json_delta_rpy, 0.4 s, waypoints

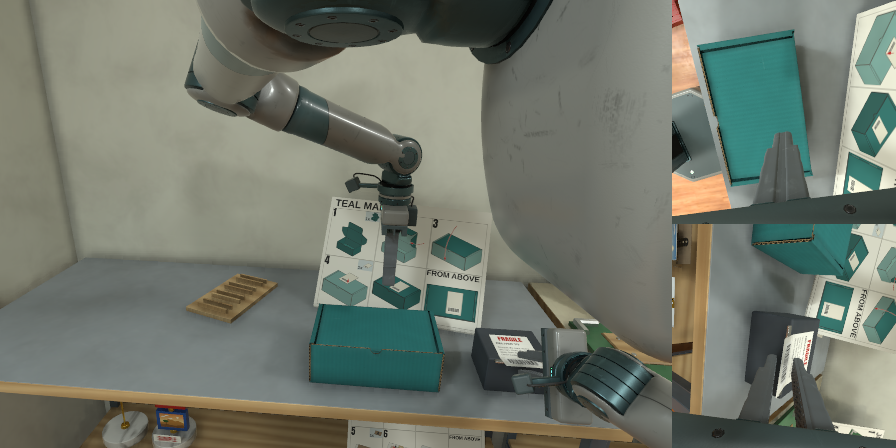R 432 -143 88, 84 -12 -53, 52 -8 85, 20. L 598 85 180, 0 0 -100, 99 -16 0, 0. Base. Camera -173 260 561, 94 -8 -32, -7 -100 3

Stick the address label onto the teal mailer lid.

{"right": {"position": {"x": 7.3, "y": -0.8, "z": -1.0}, "rotation": {"roll": 0.0, "pitch": 0.1, "yaw": 0.1}}, "left": {"position": {"x": -0.3, "y": 0.2, "z": 0.9}}}
